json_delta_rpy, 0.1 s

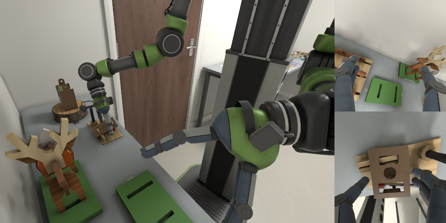R 403 -410 841, -7 0 -100, -27 -96 2, 91, tips 0 -54 145, 12 54 147, -12 54 147. L 584 122 1095, 72 -31 -62, -3 -91 42, 126, tips 0 75 145, 12 -74 147, -12 -74 147. Base. Camera 715 191 1312, -66 -54 -52, -65 76 5

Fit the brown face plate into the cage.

{"right": {"position": {"x": 0.0, "y": -0.5, "z": 0.0}, "rotation": {"roll": -0.5, "pitch": 0.1, "yaw": -0.5}, "grip": 0.64}}
